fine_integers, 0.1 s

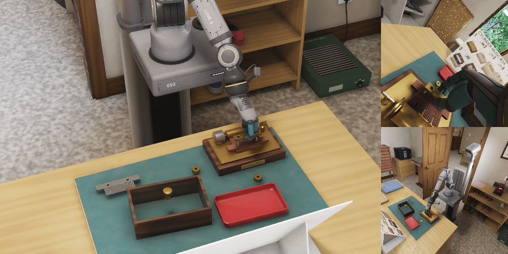R 522 66 103, 0 0 -100, 100 0 0, 12, tips 13 25 104, 20 49 106, 6 50 105. Base. Camera 1693 -472 1221, -73 23 -65, 33 94 -3
52203,6624,10331,-22233,-22180,-32,1168,1258,2522,10426,1993,4896,10593,565,5004,10478,0,0,0

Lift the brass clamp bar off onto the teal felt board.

52378,6814,12892,-22230,-22187,-32,0,1399,3526,10116,1862,4237,10357,534,4684,10317,-1,1,0
